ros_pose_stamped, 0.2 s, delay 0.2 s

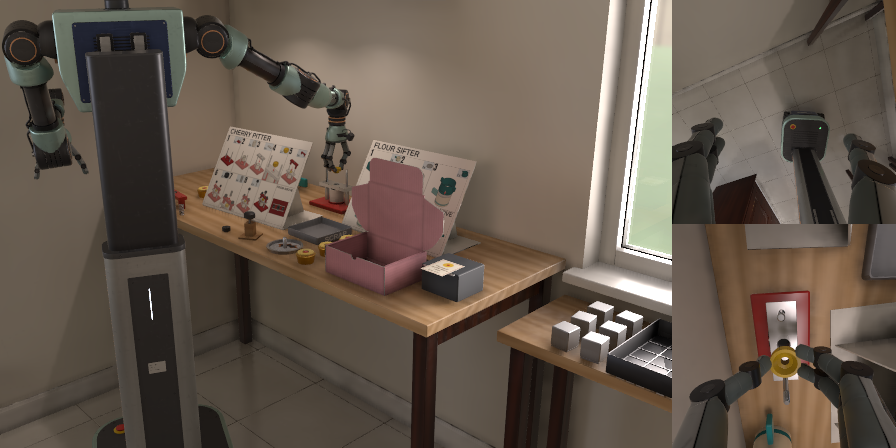R 369 -698 148, -1 2 -100, -43 90 2, 25, tips 0 -22 145, 12 20 146, -12 21 146. L 472 211 189, 0 0 -100, 0 -100 0, 126, tips 0 75 145, 12 -74 147, -12 -74 147. Base. Camera -2021 75 796, 90 -29 -32, -31 -95 -1
right_pose: {position: {x: 0.3686, y: -0.6979, z: 0.1479}, orientation: {x: 0.222, y: -0.975, z: -0.011, w: 0.004}}
right_gripper: {position: 0.0254}
right_thumb: {thumb_x: 0.0000, thumb_y: -0.0218, thumb_z: 0.1450}
right_index: {index_x: 0.0115, index_y: 0.0201, index_z: 0.1463}
right_middle: {middle_x: -0.0115, middle_y: 0.0213, middle_z: 0.1463}
left_pose: {position: {x: 0.4717, y: 0.2109, z: 0.1887}, orientation: {x: -1.000, y: 0.000, z: 0.001, w: 0.001}}
left_gripper: {position: 0.1261}
left_thumb: {thumb_x: 0.0000, thumb_y: 0.0751, thumb_z: 0.1454}
left_index: {index_x: 0.0115, index_y: -0.0741, index_z: 0.1465}
left_middle: {middle_x: -0.0115, middle_y: -0.0741, middle_z: 0.1465}
base: {forward: 0.0000, left: 0.0000, turn_left: 0.000}

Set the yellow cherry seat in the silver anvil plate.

right_pose: {position: {x: 0.3702, y: -0.6984, z: 0.1069}, orientation: {x: 0.222, y: -0.975, z: -0.010, w: 0.004}}
right_gripper: {position: 0.0103}
right_thumb: {thumb_x: 0.0000, thumb_y: -0.0097, thumb_z: 0.1410}
right_index: {index_x: 0.0115, index_y: 0.0111, index_z: 0.1433}
right_middle: {middle_x: -0.0115, middle_y: 0.0113, middle_z: 0.1433}
left_pose: {position: {x: 0.4719, y: 0.2108, z: 0.1886}, orientation: {x: -1.000, y: 0.000, z: 0.001, w: 0.001}}
base: {forward: -0.0001, left: 0.0000, turn_left: 0.000}
